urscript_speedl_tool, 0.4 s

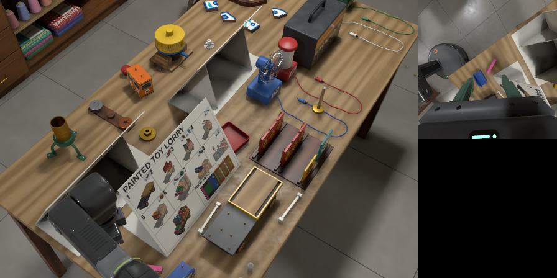R -233 1065 476, 0 100 0, -43 0 90, 64. Base. Camera 1379, 0 80 59, 100 0 0

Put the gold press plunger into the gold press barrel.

speedl(in_tool([-0.001, 0.000, 0.000, 0.00, 0.00, 0.00]), a=5)
rq_move(107)
set_base([-0.019, -0.232, 0.304])
